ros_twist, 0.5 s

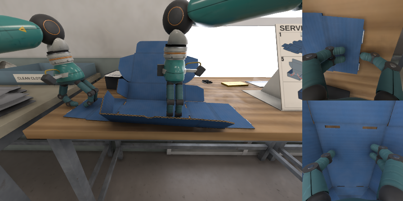R 514 -70 19, -1 0 -100, -100 4 1, 87, tips 0 -53 145, 12 52 147, -12 51 147. L 555 235 3, -2 -16 -99, 13 98 -16, 32, tips 0 25 129, 12 -24 131, -12 -23 130. Base. Head -1 26. Camera 191 -2 199, 90 -1 -44, -2 -100 0

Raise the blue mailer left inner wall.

right_twist: {linear: {x: 0.000, y: 0.000, z: 0.000}, angular: {x: 0.00, y: 0.00, z: 0.00}}
right_gripper: {position: 0.072}
right_thumb: {thumb_x: 0.000, thumb_y: 0.000, thumb_z: 0.000}
right_index: {index_x: 0.000, index_y: -0.002, index_z: -0.001}
right_middle: {middle_x: 0.000, middle_y: 0.000, middle_z: 0.000}
left_twist: {linear: {x: 0.001, y: -0.008, z: 0.001}, angular: {x: 0.00, y: 0.00, z: 0.00}}
left_gripper: {position: 0.032}
left_thumb: {thumb_x: 0.000, thumb_y: 0.000, thumb_z: 0.000}
left_index: {index_x: 0.000, index_y: 0.000, index_z: 0.000}
left_middle: {middle_x: 0.000, middle_y: 0.000, middle_z: 0.000}
cmd_vel: {linear: {x: 0.000, y: 0.000}, angular: {z: 0.000}}
head: {pan: 0.00, tilt: 0.00}
